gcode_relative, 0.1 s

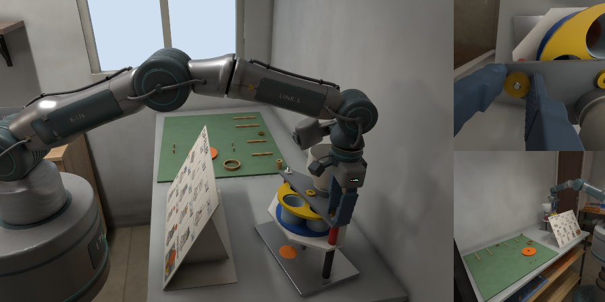R 760 -166 222, -1 0 -100, 9 100 0, 29. Base. Camera 424 -748 733, 12 86 -49, 99 -15 -1

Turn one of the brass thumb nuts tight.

G91 G1 X2.6 Y-0.8 Z-0.1 A0.0 B0.1 C-10.9 S23.6
